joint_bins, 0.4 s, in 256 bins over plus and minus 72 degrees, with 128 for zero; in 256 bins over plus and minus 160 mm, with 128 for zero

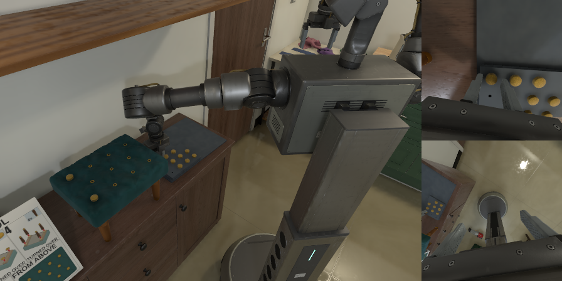R joints 159 8 -123 113 -40 55 -160, 381 -70 581, 0 0 -100, 0 -100 0, 110. L joints 34 77 -72 90 -54 -11 131, 324 587 48, -1 0 -100, 55 -83 0, 37. Torso joints 877. Base. Camera -652 525 970, 76 -14 -64, -14 -99 6

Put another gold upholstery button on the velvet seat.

128 128 128 128 128 128 128 255 127 127 128 127 130 127 127 85 128 128 128 128
